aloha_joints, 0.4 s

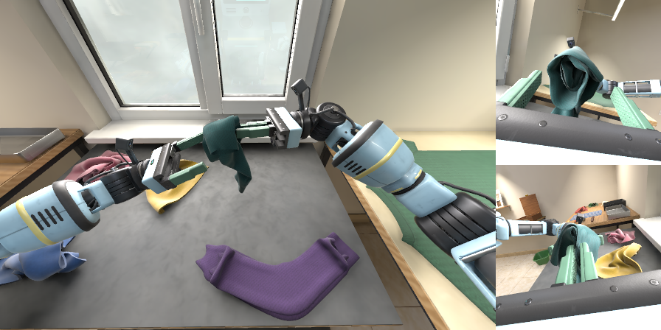R joints 102 27 -57 82 -37 57 -69, 569 16 409, -18 98 0, 98 18 -1, 8. L joints 91 54 -69 106 18 38 -122, 537 107 376, 18 -92 35, -98 -19 1, 106. Torso joints 256. Base. Head 0 43. Camera 242 0 608, 73 0 -68, 0 -100 0
[1.594, 0.948, -1.196, 1.841, 0.306, 0.667, -2.135, 0.96, 1.787, 0.468, -0.989, 1.431, -0.643, 1.001, -1.201, 0.07, 0.256, 0.000, 0.000, 0.000, -0.001, 0.750]

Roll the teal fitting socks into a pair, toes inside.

[1.661, 0.858, -1.224, 1.837, 0.318, 0.564, -2.140, 0.96, 1.787, 0.469, -0.989, 1.432, -0.643, 0.999, -1.201, 0.00, 0.256, 0.000, 0.000, 0.000, 0.000, 0.751]
